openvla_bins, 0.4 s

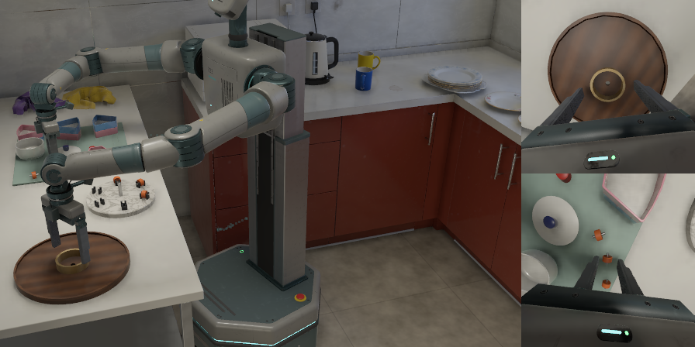R -740 -45 2284, 0 88 48, 48 42 -77, 44. L -534 216 1788, 0 88 48, 79 29 -54, 120. Base. Camera 1104, 0 -88 -48

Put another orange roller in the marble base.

128 142 135 128 128 127 87 128 128 128 128 128 128 239 128 128 128
